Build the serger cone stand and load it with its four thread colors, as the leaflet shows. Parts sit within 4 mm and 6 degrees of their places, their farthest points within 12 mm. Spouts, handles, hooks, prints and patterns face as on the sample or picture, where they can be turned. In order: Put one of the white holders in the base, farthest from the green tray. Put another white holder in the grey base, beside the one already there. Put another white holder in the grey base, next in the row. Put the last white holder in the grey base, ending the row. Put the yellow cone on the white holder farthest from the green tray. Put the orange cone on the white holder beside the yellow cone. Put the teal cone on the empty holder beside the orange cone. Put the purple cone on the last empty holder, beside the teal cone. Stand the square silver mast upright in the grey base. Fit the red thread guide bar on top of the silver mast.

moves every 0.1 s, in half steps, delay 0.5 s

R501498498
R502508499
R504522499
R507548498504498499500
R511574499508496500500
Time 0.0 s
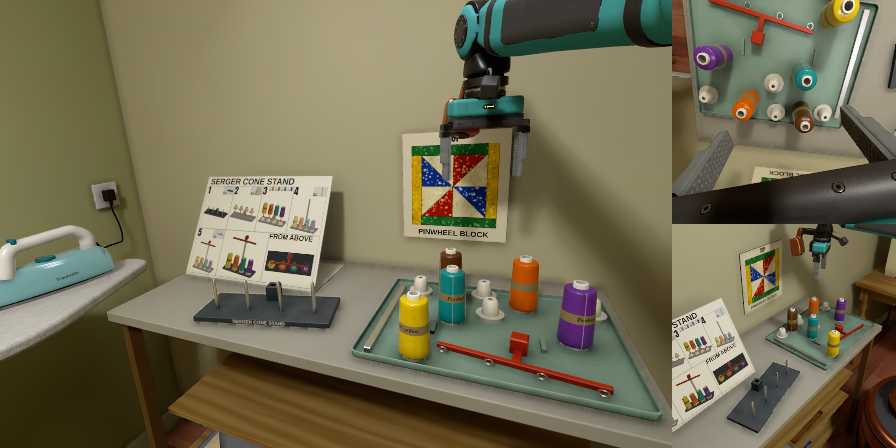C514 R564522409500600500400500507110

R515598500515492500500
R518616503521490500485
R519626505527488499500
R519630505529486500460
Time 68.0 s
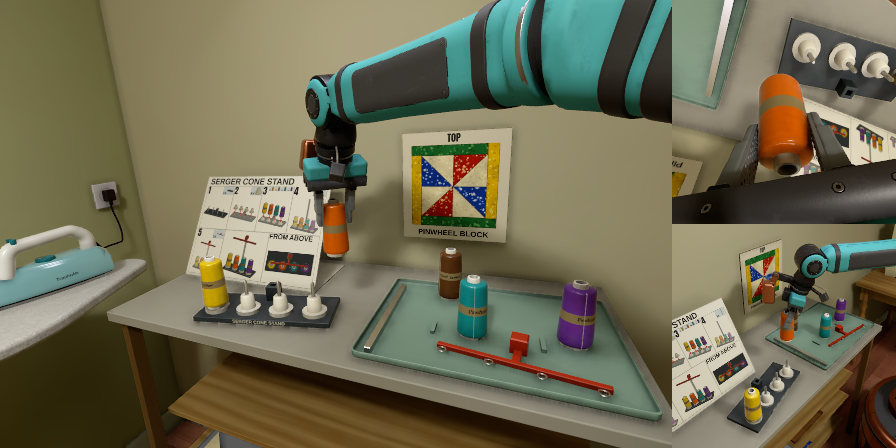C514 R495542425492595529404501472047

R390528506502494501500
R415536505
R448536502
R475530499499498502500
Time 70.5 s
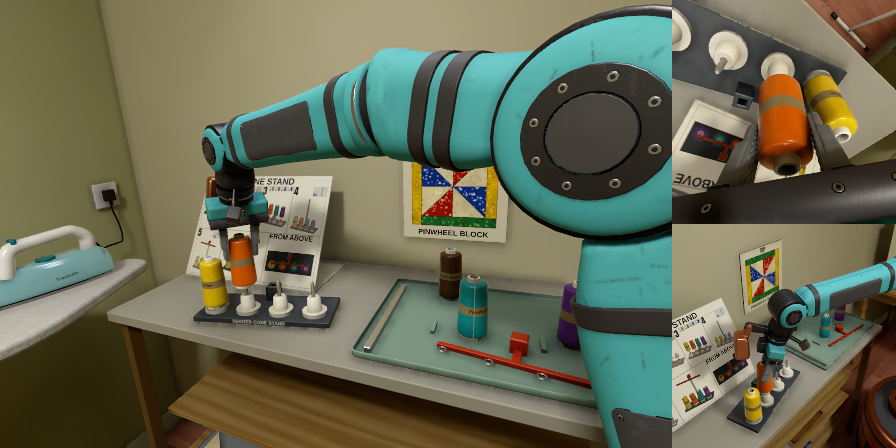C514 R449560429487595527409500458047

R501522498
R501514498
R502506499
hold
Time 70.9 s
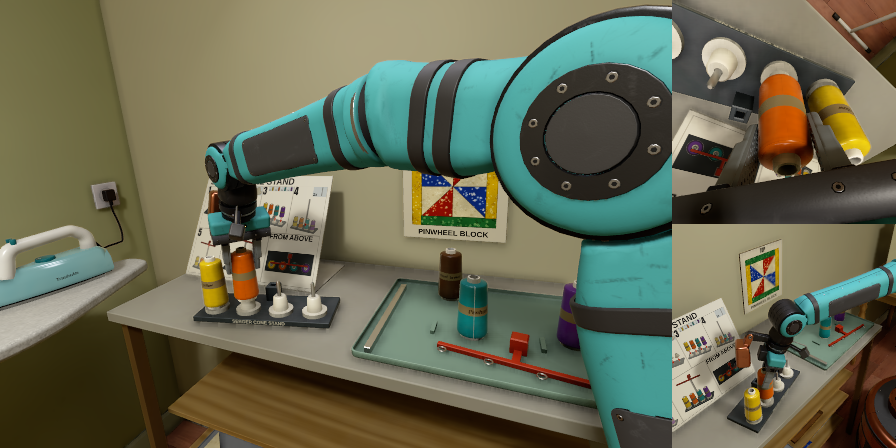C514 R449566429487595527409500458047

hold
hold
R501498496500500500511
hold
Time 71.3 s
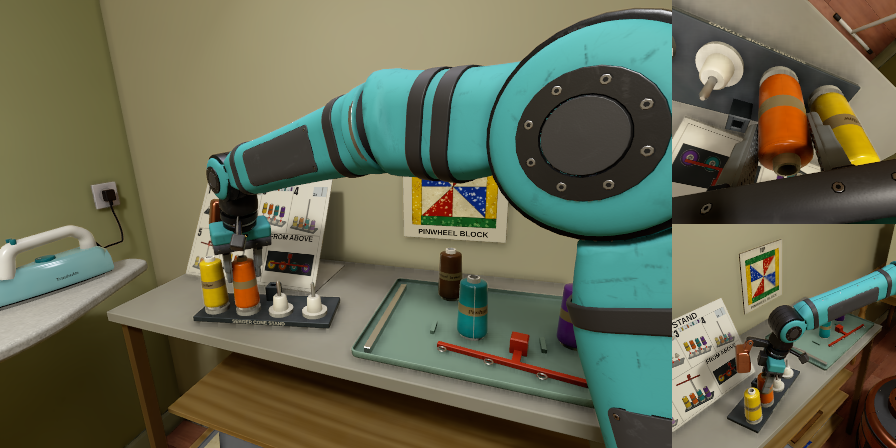C514 R448570429487595527409500458047

hold
R502496499
R502486499
R502470499
R505446497
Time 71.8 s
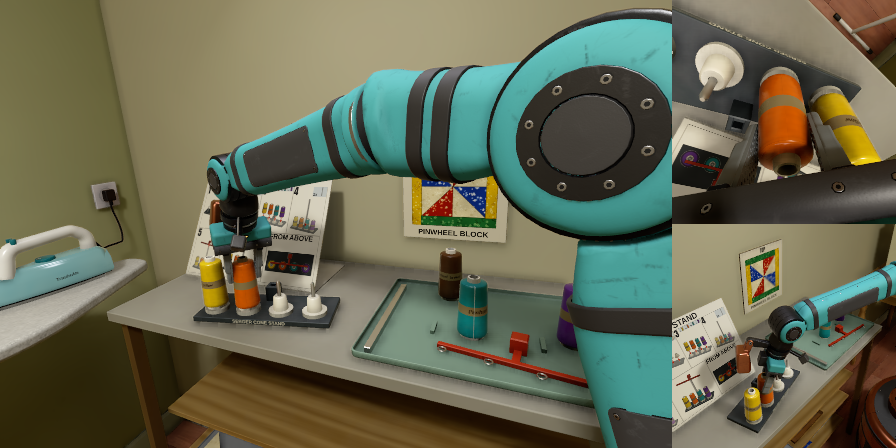C514 R449571429487595527409500458051

R512420495
R535412487500502500500
R573420477500504500500
R607442466500508500500
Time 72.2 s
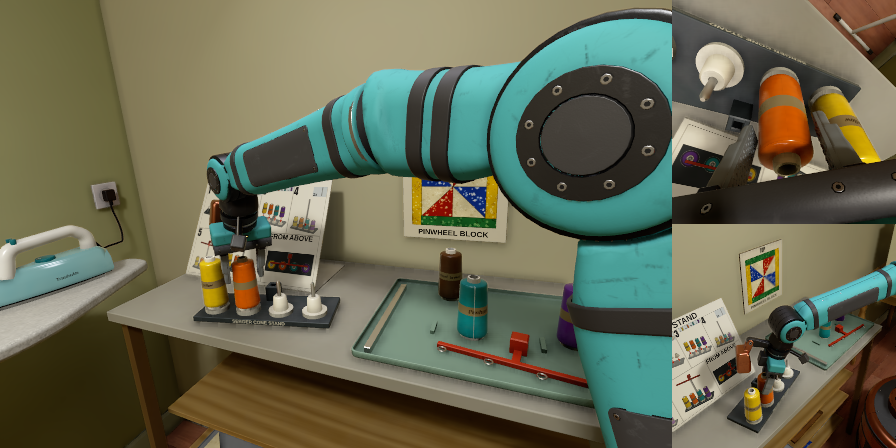C514 R449570429487595527409500458058

R630460460500512500500
R637474456500514500500
R639486456499518498500
R640492454499520498500
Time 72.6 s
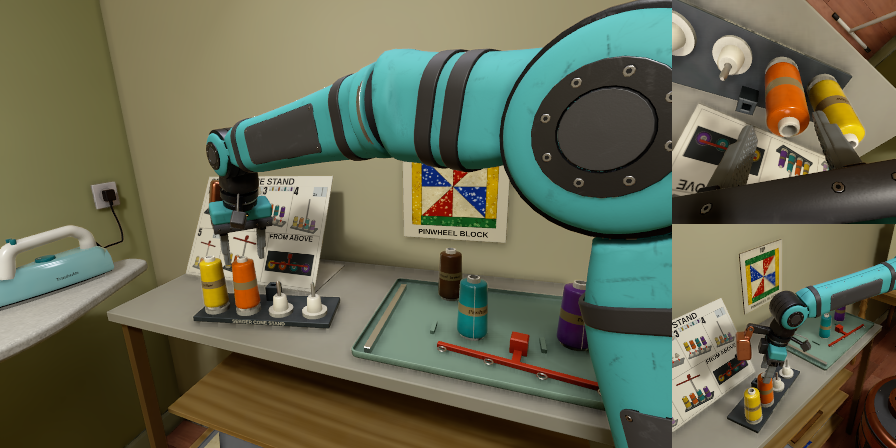C514 R453557427487595527409500459058

R640494454499522498500
R642496455498522499512
R642496455498522499500
R641498457498522499500
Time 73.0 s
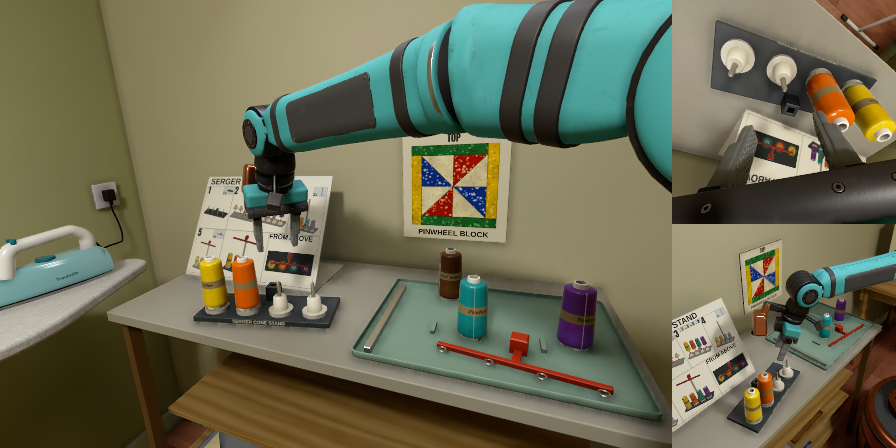C514 R472552422489595528406499465058

R639498456499522498500
R639498456499522498500
R640498454499522498500
R642500455498520499500
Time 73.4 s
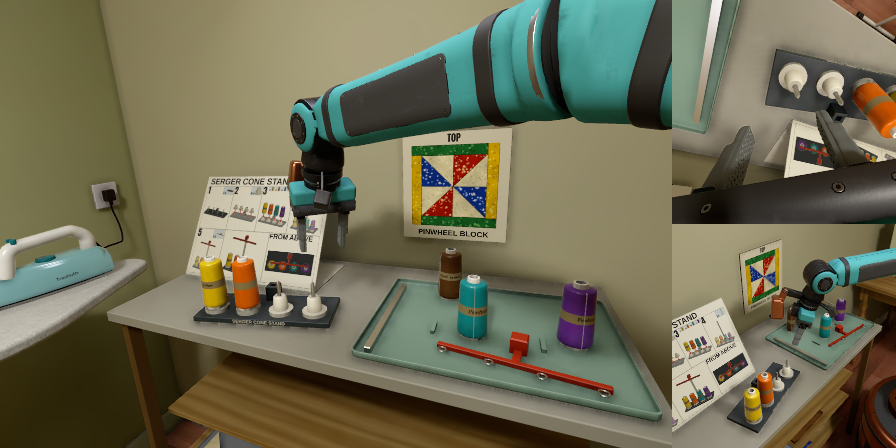C514 R498551413493596528402499478070

R641504457498520499500
R639510458498518499500
R634516459501514498500
R618522465501510498500
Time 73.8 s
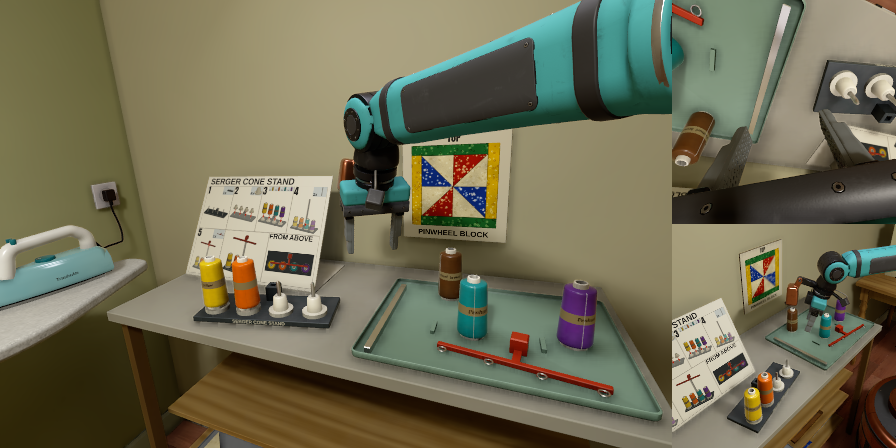C514 R518552407496596528401500489070

R597530472501506498500
R569536482
R542536491
R520526495
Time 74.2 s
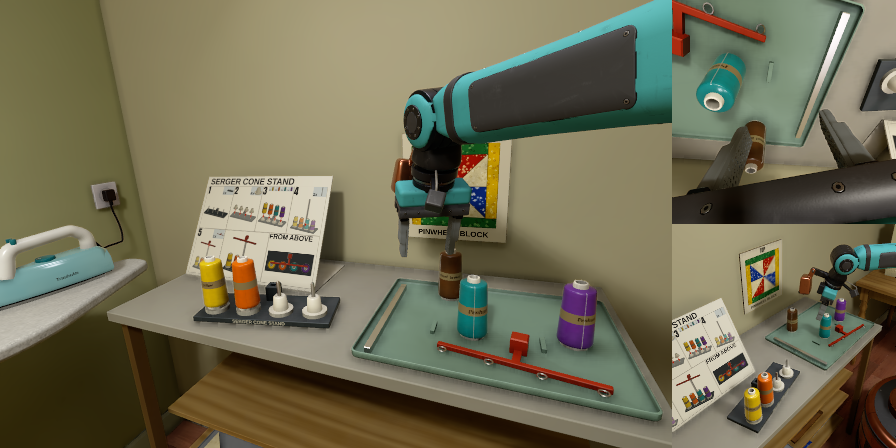C514 R544553400499596527400499501070

hold
R502504499
hold
hold
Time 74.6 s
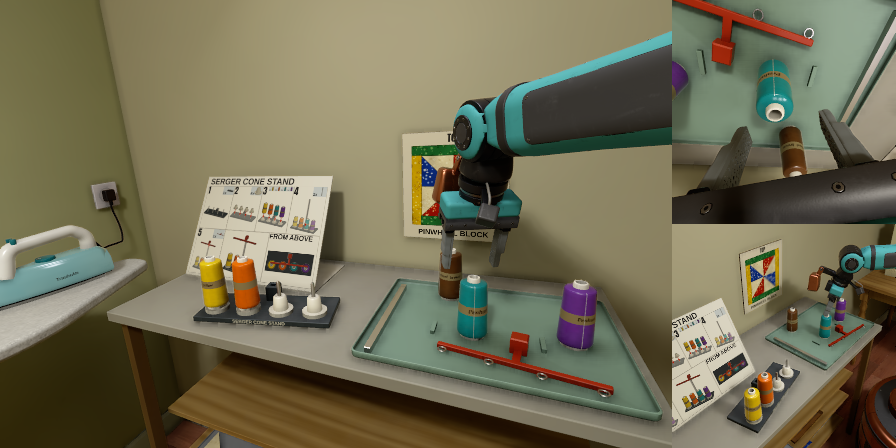C514 R557558396500596527400499503070

hold
R499498498500502500500
R498500499
hold
hold
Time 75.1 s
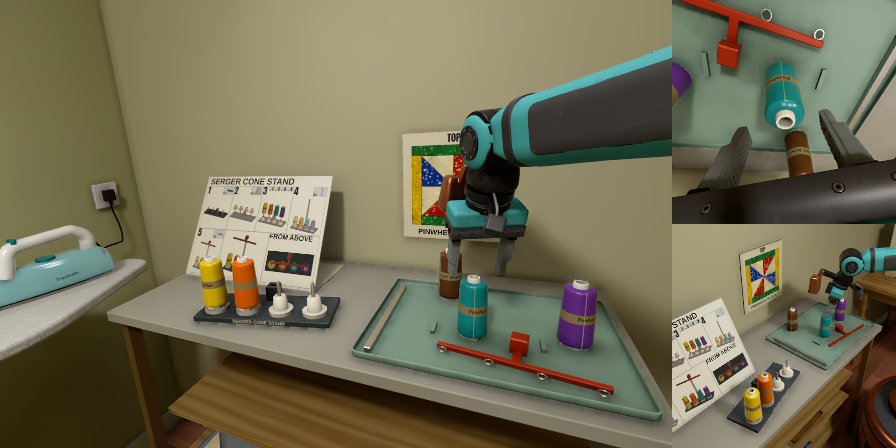C514 R559561396501596527400500503070

R499498498
hold
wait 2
R500510500
R499524502
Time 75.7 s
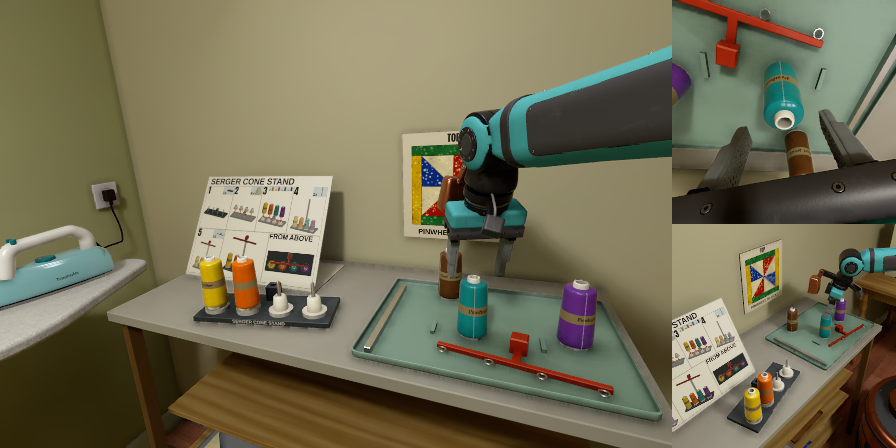C514 R558561396501596527400500504070

R499542502
R499552504
R501552504
R501546504
R501538502
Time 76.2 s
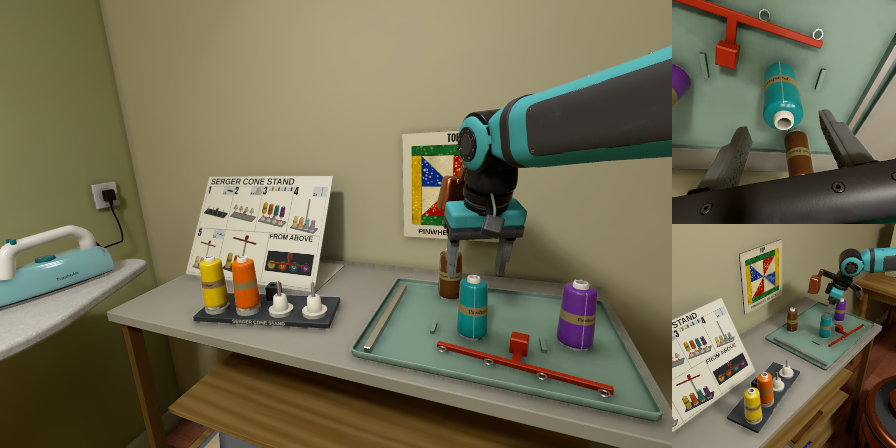C514 R558561396501596527400500504070

R500528500
hold
hold
hold
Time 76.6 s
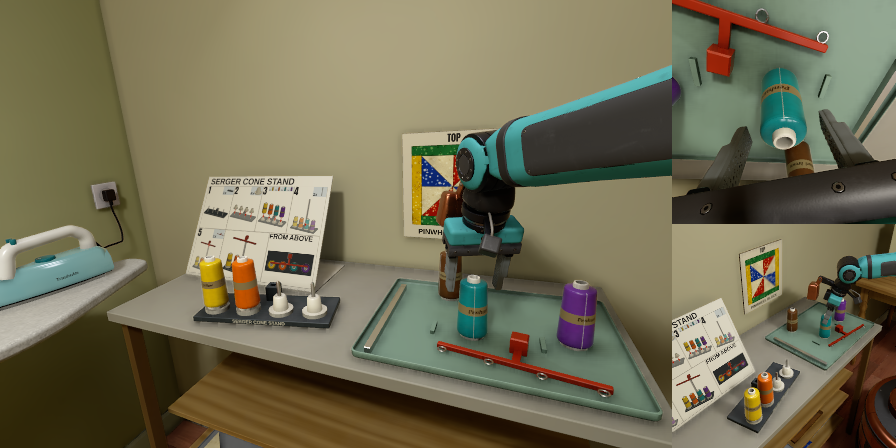C514 R558569397501596527400500504070

R501498498500498500467
hold
hold
hold
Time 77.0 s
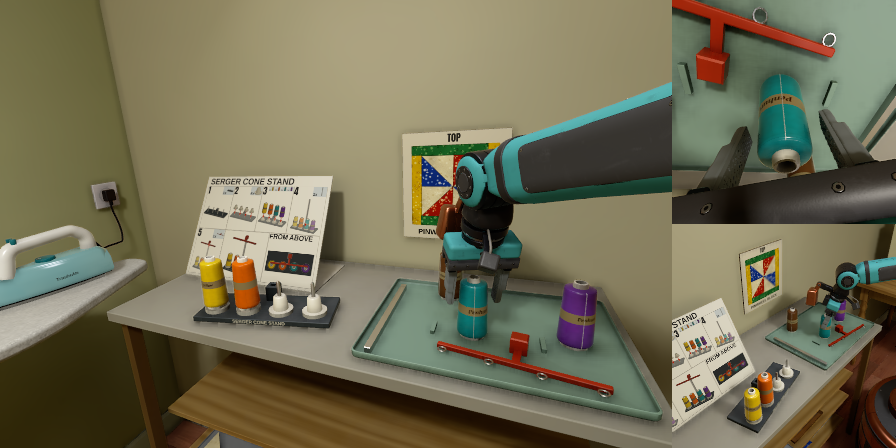C514 R558575397501596527400500504070

hold
hold
R501482498
R498464499
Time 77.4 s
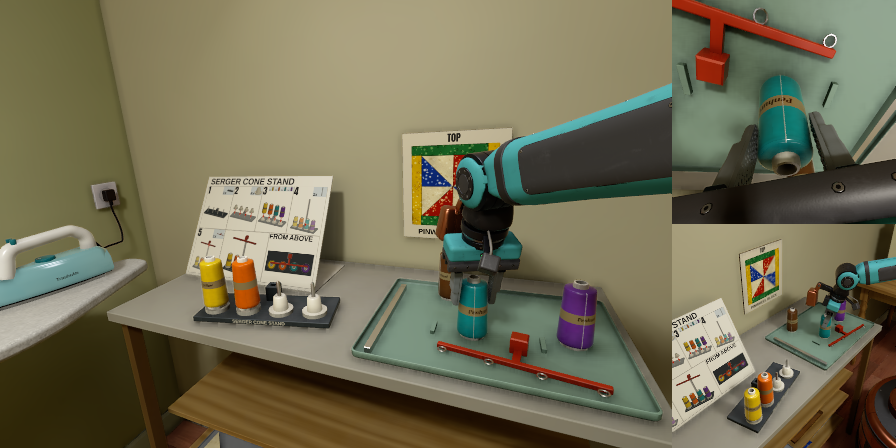C514 R558575397501596527400500504047

R494432500
R482410503500498500500
R462394510500496500500
R437394517500492500500
R412408525500488500500
R392426530500484500500
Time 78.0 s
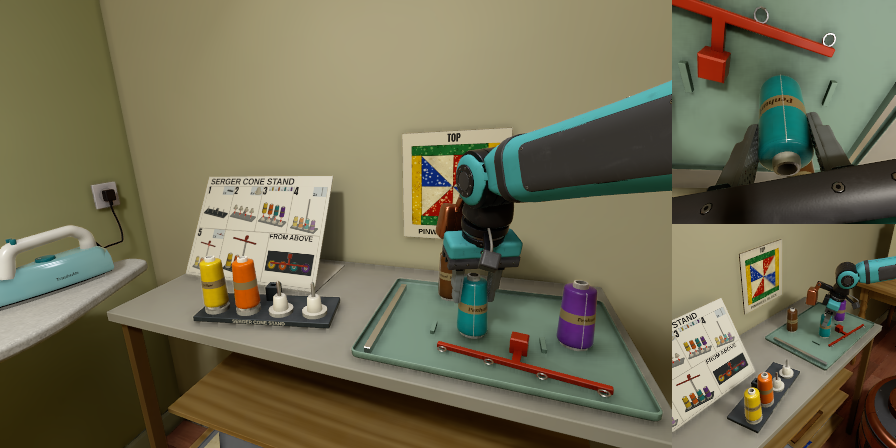C514 R558572397501596527400500503046

R378446534500482500500
R371462536499480502500
R367476537501480502500
R367488537501480502500
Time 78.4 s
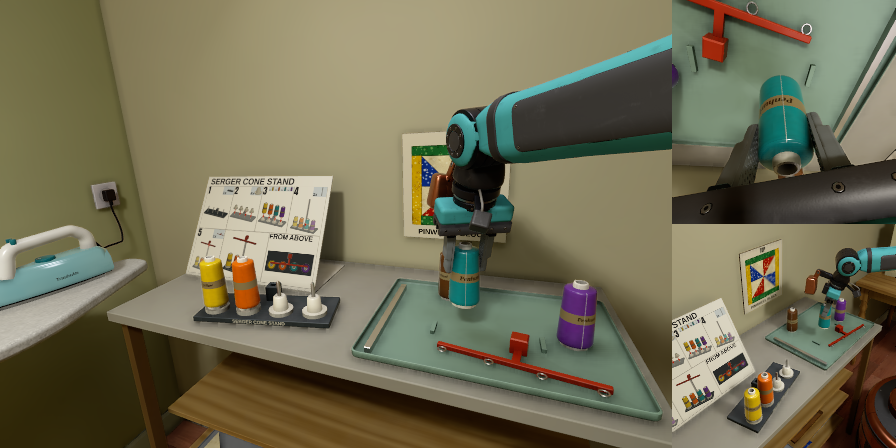C514 R553558399501596527400500502046

R365494537501480502500
R364496538499480502500
R364498538499480502500
R366500539500480500500
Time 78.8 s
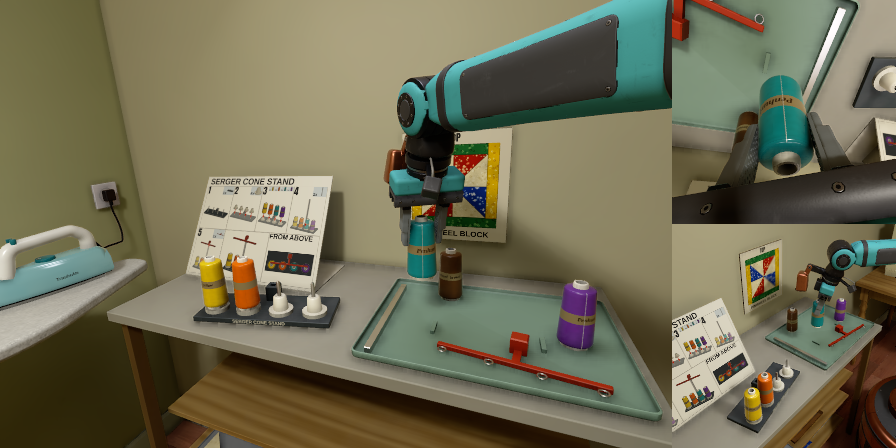C514 R534547405499596527400501492046

R366502539502482501500
R369504538501482502500
R371506536501486502500
R378508534499488502500
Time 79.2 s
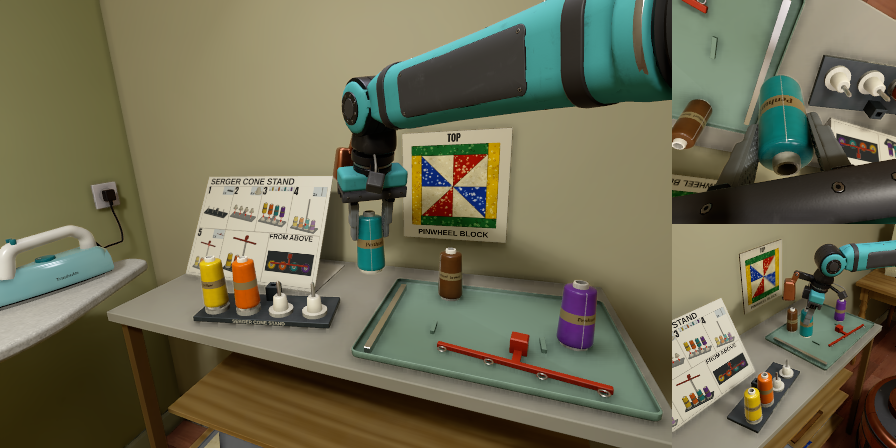C514 R512546411495596527402500481046

R396512531
R416518524
R446522516
R471522506501498502500
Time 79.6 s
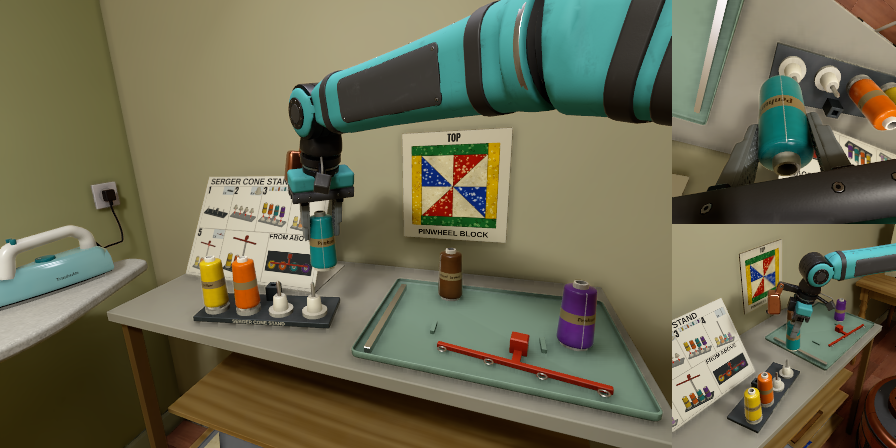C514 R489546418492596526405500470046

R489514501
hold
hold
R501498498
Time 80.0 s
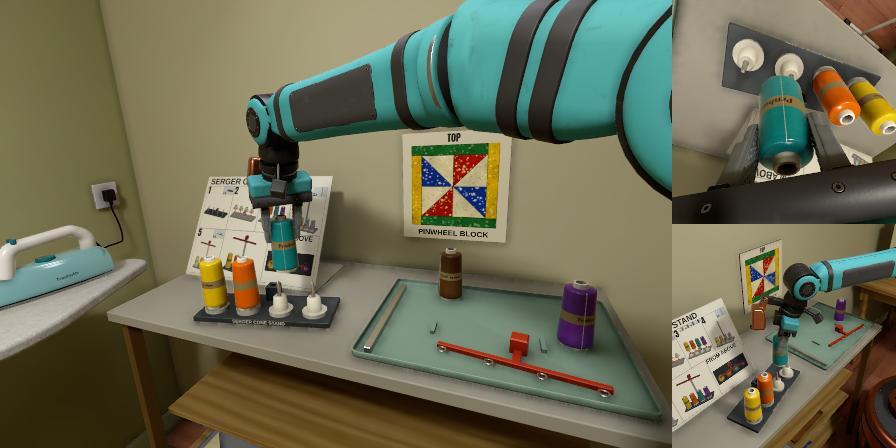C514 R470549424491596525406500465046

hold
hold
R502510499501500498500
R504524499
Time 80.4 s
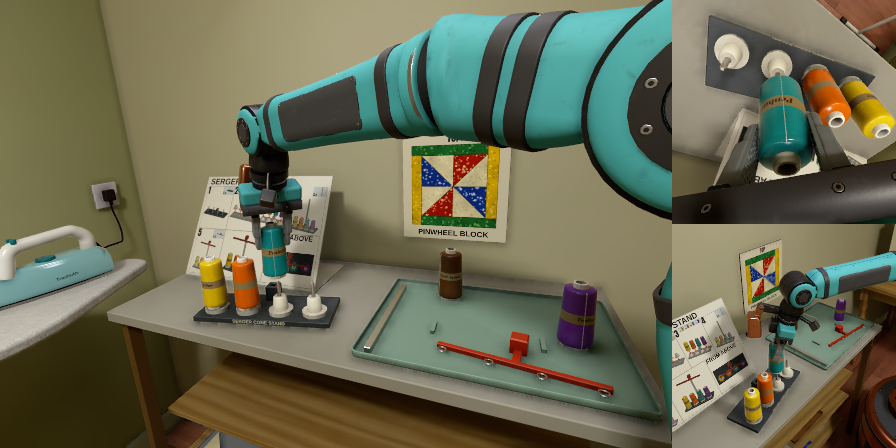C514 R467552425490596525407499465046

R502542499
R502548499
R503546497
R503542497
R502538499
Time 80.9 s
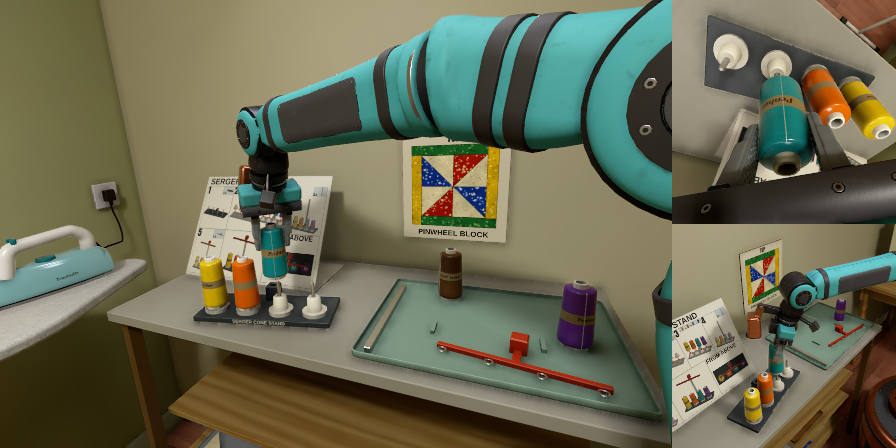C514 R466554425490596526407500464046

R501536498
R501532498
R501528496
R503522497
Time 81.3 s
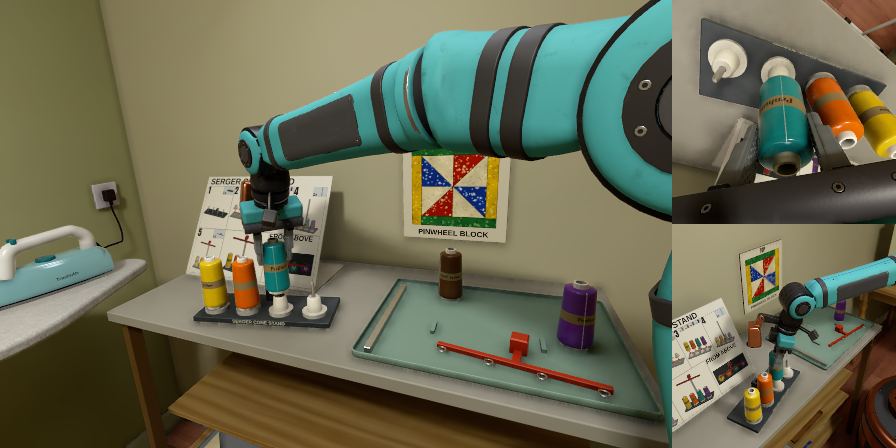C514 R467561425491596526407500464046

R502514499
R502506499
hold
hold
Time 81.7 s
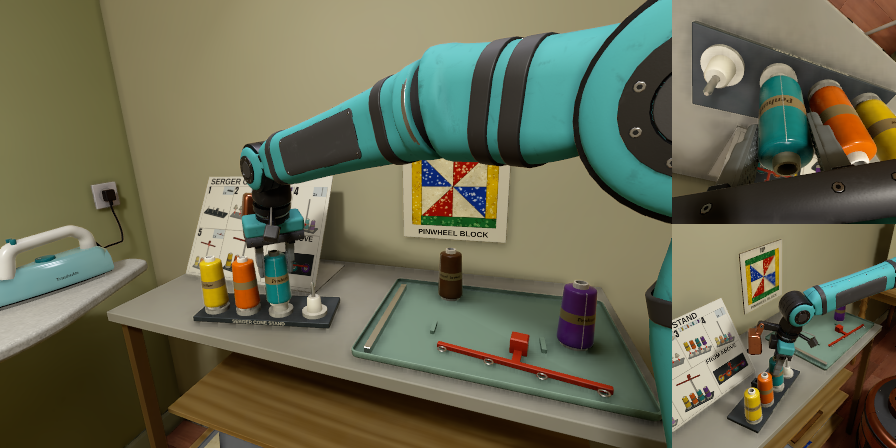C514 R466568425490596526407500465046

R501498498
hold
R501498498500500500512
hold
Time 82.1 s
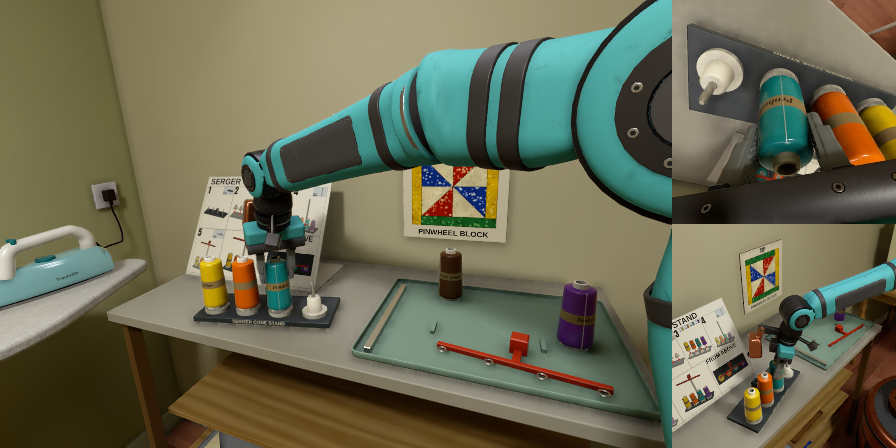C514 R467571425490596526407500464046

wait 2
R502488499
R502472499
R505448497
R510422494
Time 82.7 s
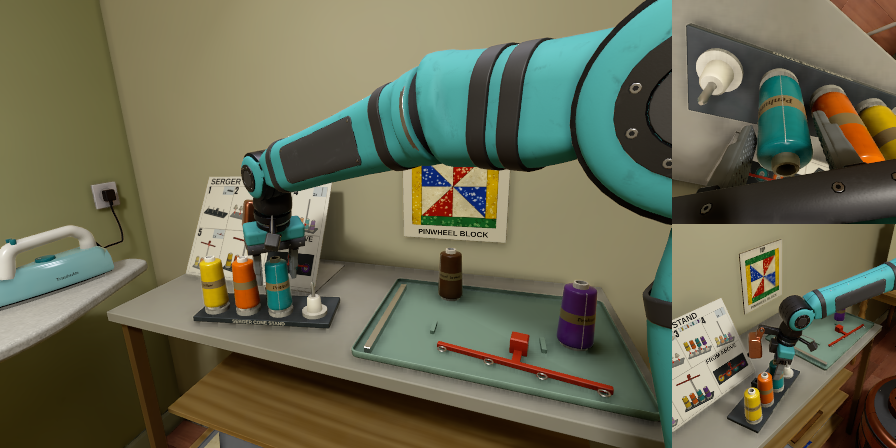C514 R466571425490596526407500464058

R535412487
R571420477500504500500
R605438465500506500500
R626460459500510500500
R633474457500512500500
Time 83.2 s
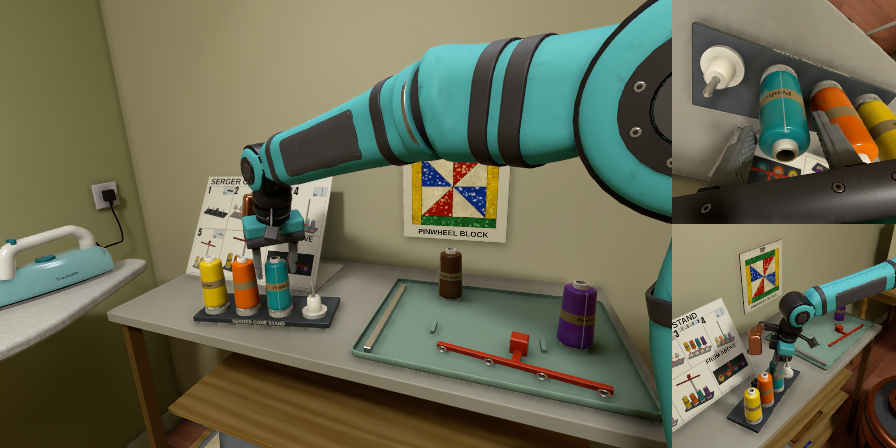C514 R467566425490596526407500464058

R637484456500516500500
R639490456498520499500
R640494454498522499500
R638496454498522499500
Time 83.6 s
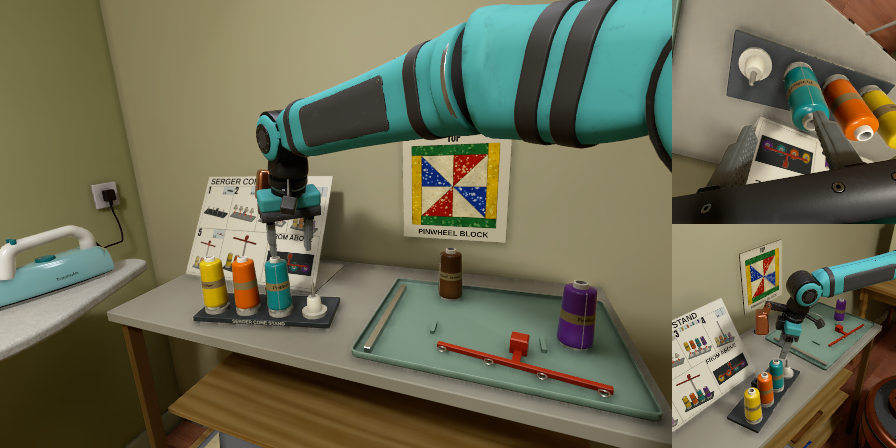C514 R478554421491596526406500466058

R638498454501522498500
R638498454501522498512
R639498456501522498500
R639498456499522498500
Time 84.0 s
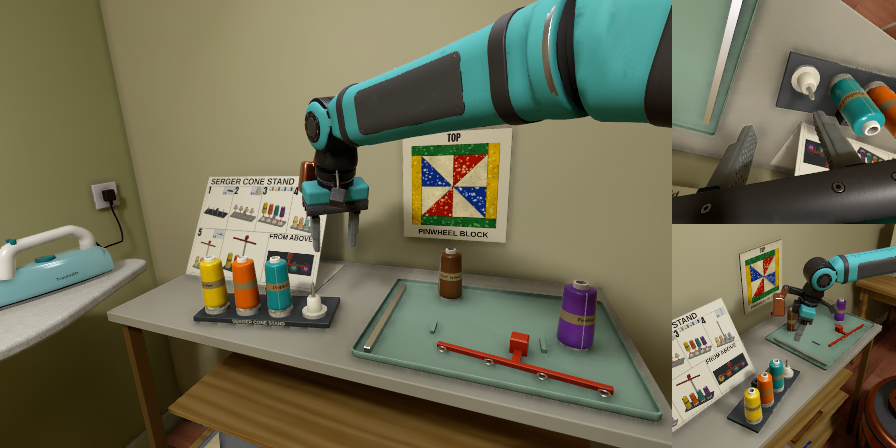C514 R504552413493596526403499477058

R639498456499522498500
R638498454498522499500
R638498454500522500500
R638498454500522500500
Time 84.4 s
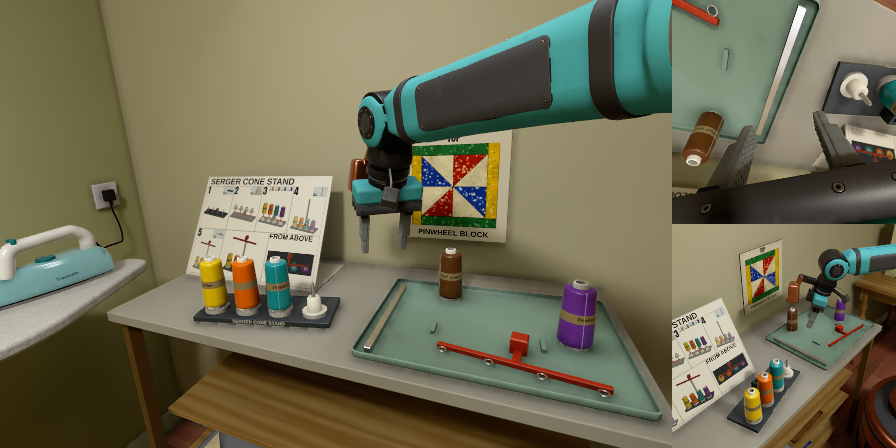C514 R523552407496596527401499488068

R637498456501522498500
R639502456499522498500
R639504456499520498500
R637510458499516498500
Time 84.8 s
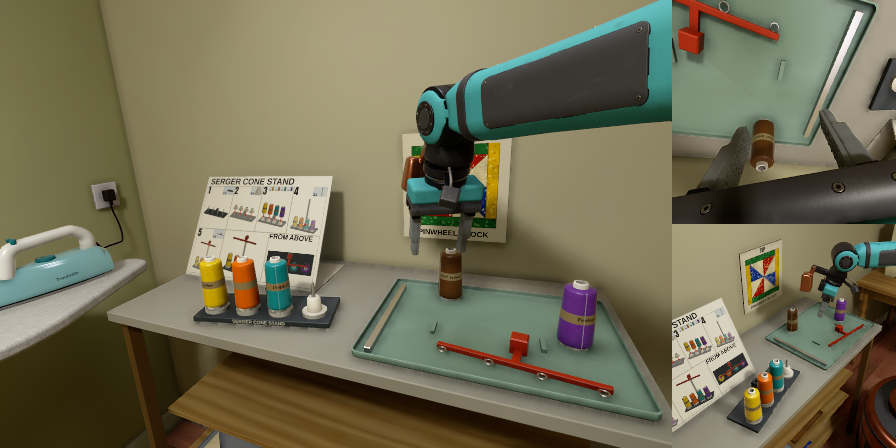C514 R546552400499597526400499500070

R630516458501512498500
R616524464501510498500
R597532472
R569534482
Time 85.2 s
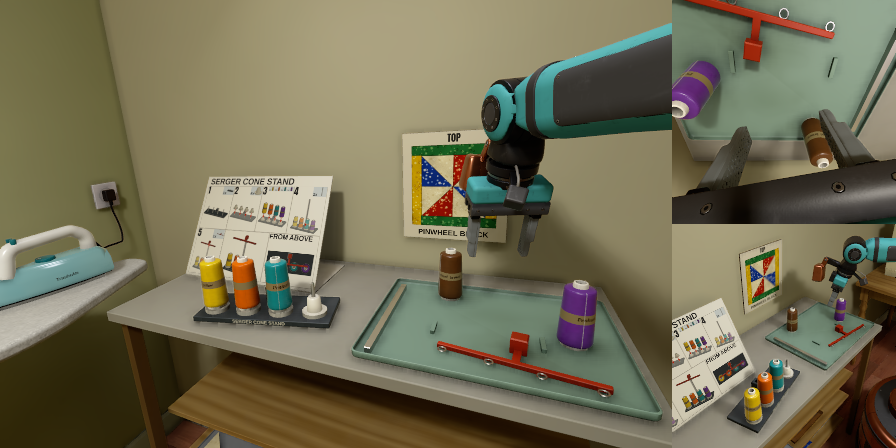C514 R572552392503597526401499514070

R542534491
R520526495
R507514498
hold
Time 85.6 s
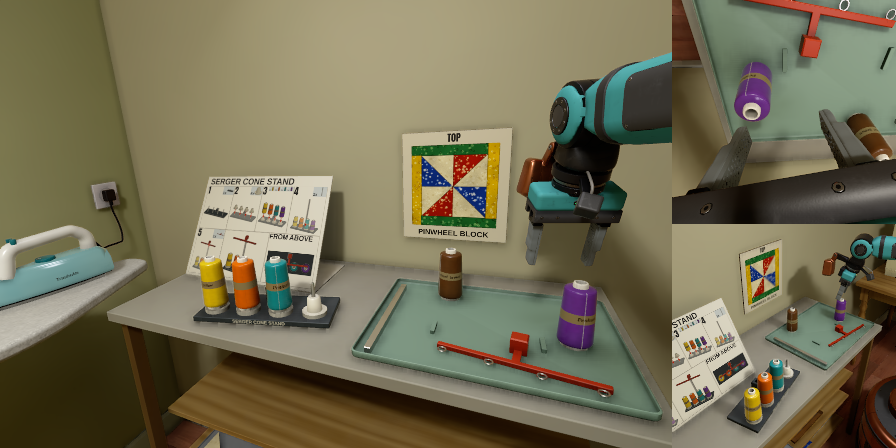C514 R590555386504597526402499520070

hold
hold
R500512500
R499526502
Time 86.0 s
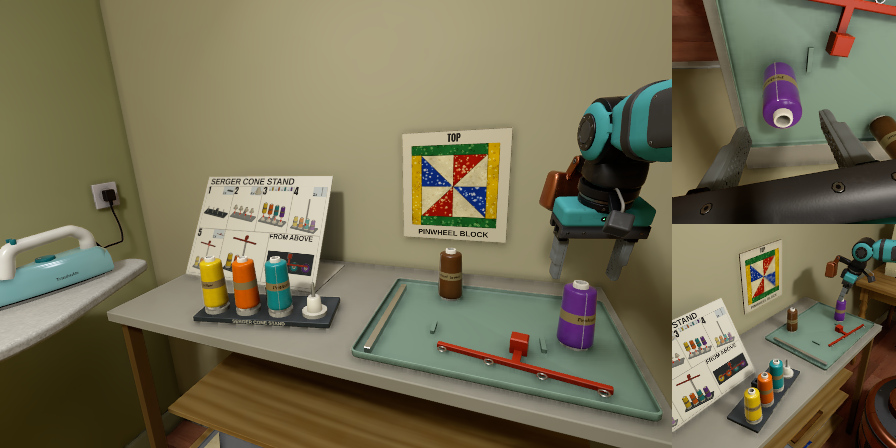C514 R597561385505597526402499521070

R499542502
R499550502
R499552502
R499548502
R499538502
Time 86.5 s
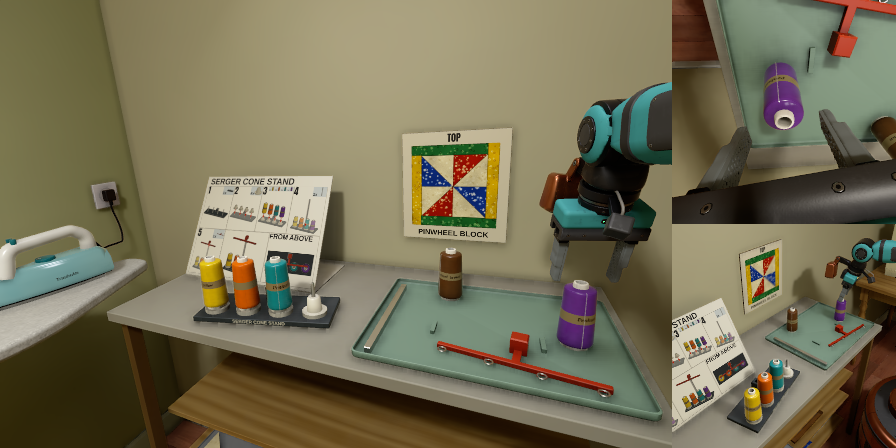C514 R597561385505597526402500521070

R500528500
R500516500
hold
hold
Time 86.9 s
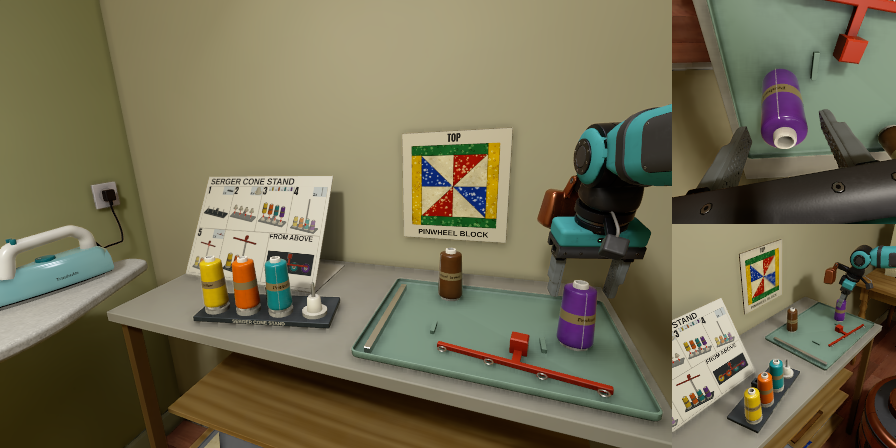C514 R597569385505597525402500521070

R501498498500500500467
hold
hold
hold
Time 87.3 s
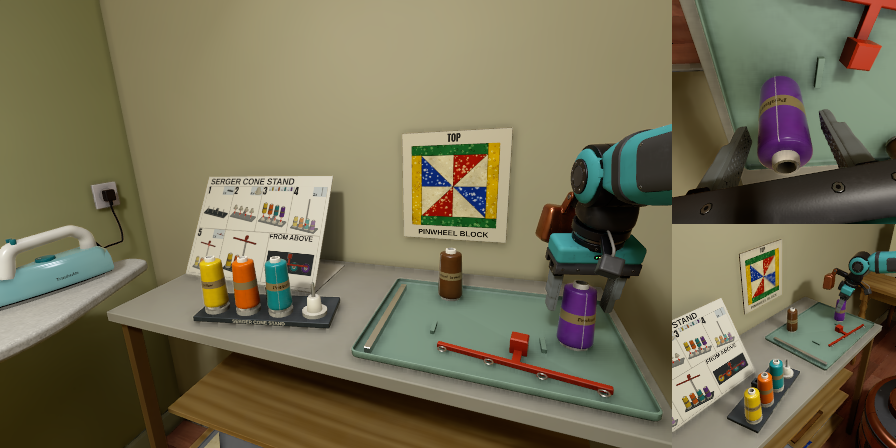C514 R597575386505597525402500521070

hold
hold
R501482498
R498464499
